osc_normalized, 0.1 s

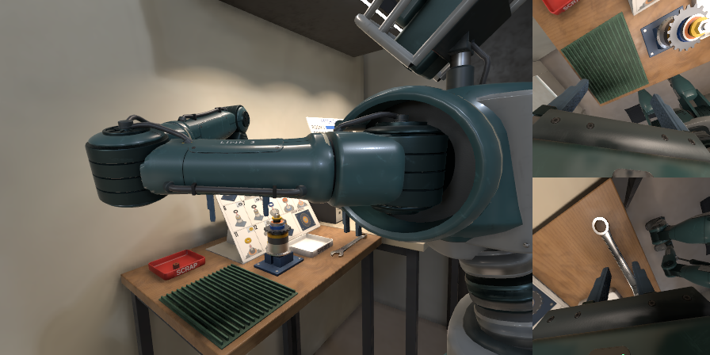R 346 -243 927, -1 -1 -100, -97 24 1, 38. L 410 176 1073, 0 -1 -100, -62 -79 1, 110. Base. Camera -59 558 1227, 70 -71 -13, -72 -70 -6

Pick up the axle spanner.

[-0.003, 0.002, -0.018, -0.002, 0.001, 0.097, 0.31, -0.015, 0.063, -0.003, 0.000, 0.000, 0.000, -1.00, 0.000, 0.000, 0.000]
